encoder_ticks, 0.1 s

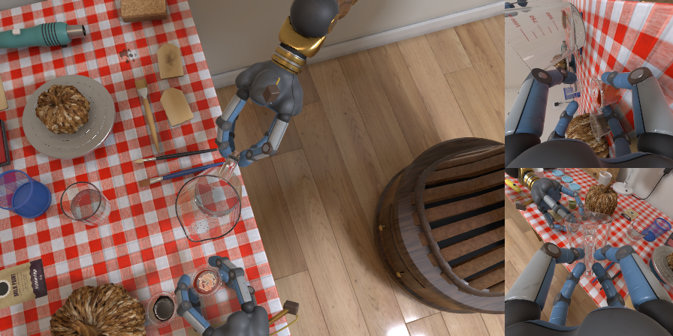R joints 68 60 -74 114 69 -58 119, 779 -242 171, 65 54 -54, 32 -83 -45, 26, tips 0 -24 177, 23 3 177, 1 22 177, -21 -1 176. L joints 26 85 -115 62 7 35 121, 904 -44 57, 26 -90 -34, -75 3 -66, 71, tips 0 45 179, 45 0 178, 0 -45 177, -48 -1 178. Torso joints 163. Camera 850 26 970, -11 -28 -96, -96 29 2
2821,2727,1210,3350,2838,1387,3404,26,0,-24,177,23,3,177,1,22,177,-21,-1,176,2344,3013,743,2758,2125,2447,3422,71,0,45,179,45,0,178,0,-45,177,-48,-1,178,163

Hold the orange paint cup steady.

2855,2651,1192,3388,2767,1437,3427,10,2,-6,166,1,-13,163,-12,5,166,-5,13,167,2343,3013,743,2758,2125,2447,3422,69,0,44,178,45,0,178,0,-45,177,-45,0,178,163
